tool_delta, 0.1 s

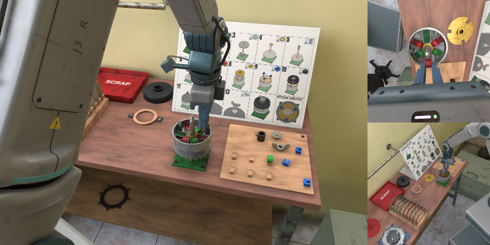R 41 448 540, 1 100 0, 22 -1 97, 13. Camera 578, -1 64 77, 100 2 0

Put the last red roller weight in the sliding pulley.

R500500519500501500494
